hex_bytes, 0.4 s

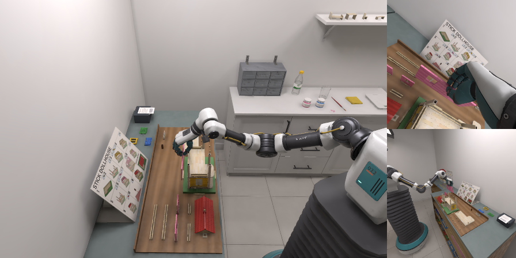R -46 819 820, -4 100 2, -100 -4 -5, 0, tips 17 42 121, 22 58 122, 4 57 122, -12 67 122, -28 69 110. Base. Camera 1119, 0 63 77, 100 0 0

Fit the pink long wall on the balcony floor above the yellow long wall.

40E6DC78D8297FC7E7FFF800800800800800800800800800800800800800800800800800800
